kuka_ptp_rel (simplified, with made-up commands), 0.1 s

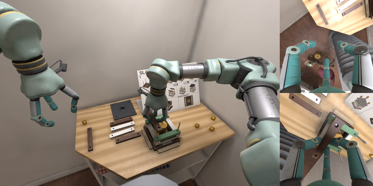R joints 99 50 -98 117 -118 104 -56, 436 -235 161, -1 0 -100, -1 -100 0, 25, tips 0 -23 147, 16 11 145, -15 11 146. L joints 114 29 -91 102 -107 118 -55, 451 109 316, 0 0 -100, 0 -100 0, 63, tips 0 40 147, 35 -20 147, -34 -20 147. Torso joints 375. Base. Camera 107 -32 602, 74 -29 -61, -36 -93 0

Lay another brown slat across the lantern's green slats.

R: PTP_REL {A1 -0.31, A2 -0.03, A3 -0.07, A4 -0.05, A5 -0.19, A6 -0.25, A7 0.11}
R: GRIP(10.8)
L: GRIP(63.7)
